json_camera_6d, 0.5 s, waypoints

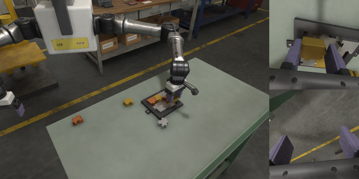R -555 105 787, 0 76 65, -99 10 -12, 94. L 200 38 916, 0 76 65, -81 39 -45, 48. Base. Camera 690, 0 -76 -65
{"right": {"position": [-0.555, 0.105, 0.787], "rotation": [0.156, 0.643, -0.750, -0.988, 0.102, -0.118], "gripper": 0.094}, "left": {"position": [0.200, 0.038, 0.916], "rotation": [0.591, 0.524, -0.613, -0.807, 0.387, -0.447], "gripper": 0.048}, "base": [0.000, 0.000, 0.000]}

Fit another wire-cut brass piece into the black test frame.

{"right": {"position": [-0.555, 0.105, 0.787], "rotation": [0.156, 0.642, -0.750, -0.988, 0.102, -0.118], "gripper": 0.094}, "left": {"position": [0.200, 0.044, 0.922], "rotation": [0.589, 0.525, -0.614, -0.808, 0.386, -0.445], "gripper": 0.038}, "base": [0.000, 0.000, 0.000]}
